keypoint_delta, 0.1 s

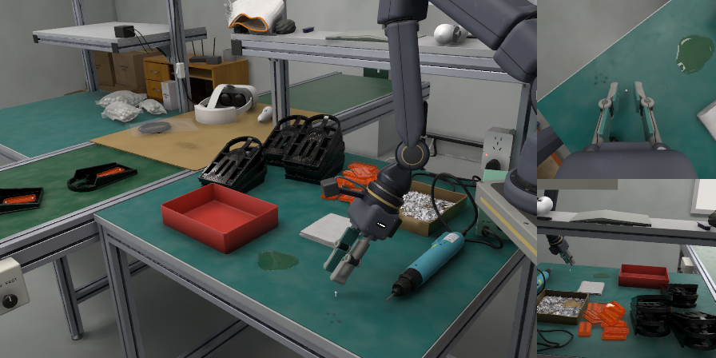R 93 470 728, -53 84 -11, -21 0 98, 22. Camera 1275, -2 38 92, 100 5 0

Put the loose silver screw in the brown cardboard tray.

R500500500
